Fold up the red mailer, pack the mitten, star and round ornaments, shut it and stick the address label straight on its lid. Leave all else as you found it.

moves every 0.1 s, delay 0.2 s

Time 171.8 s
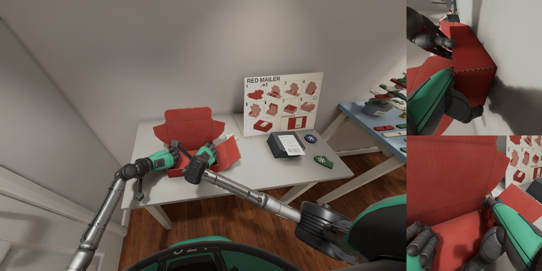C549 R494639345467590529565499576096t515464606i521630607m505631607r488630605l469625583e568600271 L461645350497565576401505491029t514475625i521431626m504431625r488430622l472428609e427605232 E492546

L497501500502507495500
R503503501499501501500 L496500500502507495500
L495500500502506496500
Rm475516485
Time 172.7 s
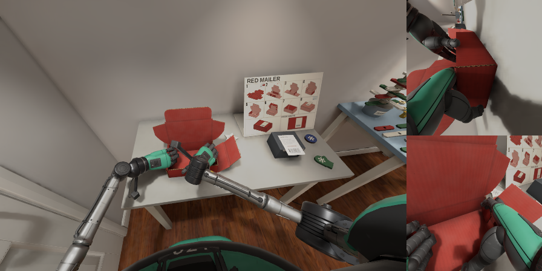C549 R494639344467590529564499577096t515464606i521630607m505631608r488631605l469625583e569600271 L461644350509564576401513501029t515476624i521431626m504431625r488430622l473428609e423604234 E492546

L499499500
L500498500
Rm475514486 Li499501499
Li499502499
Rm476512487r512481508
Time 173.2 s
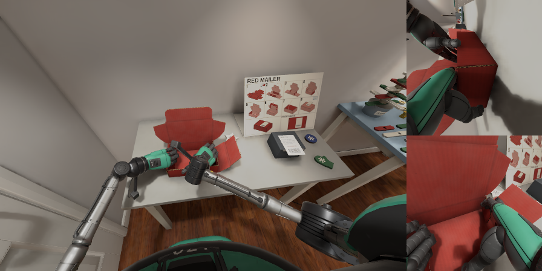C549 R494639344467590529564499577096t515464606i521630607m505633608r488630605l469625583e569600271 L461643350509564577401513501030t515476624i522429626m504431625r488430622l473428609e423604234 E492546

Rm476511487 Li500503499
Lt500497500i500501500r500503500l500503500
Rm476510488 L500500503501502500500t500495500m501500500r500505500l500505500
L501500507501505500500t500495500i501500500m501500500r500505500
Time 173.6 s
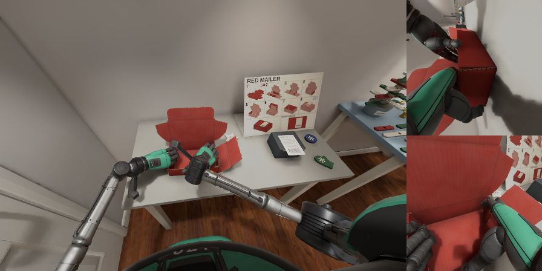C549 R494639344467590529564499577096t515464606i521630607m504633608r488630605l469625583e569600271 L461643350510563577401513502030t515476625i521429625m504430625r488430622l473428609e423604234 E492546

Rt499500500m476510488r512482507 L501499509500506500500t501493498i500505499m500502499
Rm477509489 L501499509500506500500t502482493i500511497m500506498r500504499
Rm477508489 L501502506t503472488i499517495m500509497r500505498
Rm477508490r512483507 L501504502t503475488i499516495m500508498
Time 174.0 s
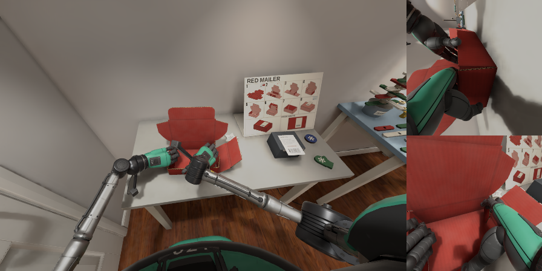C549 R494639345467590529564499577096t515464606i521630607m504633607r488630605l469625583e569600271 L462643352514563576401513507024t515470624i521430625m505431625r488434622l472433609e422604238 E492546

Rt501500500m477508490 L501505500t502480491i499513496m500507498r500505499l500502500
Rm477507491 L501507499i500511497l500504500
R501503501r512484507 Lt503483493i500510498m500505499r501504499
R500503502498502502500 L501507500t503486494i500508498m500504499r501504499l500503500
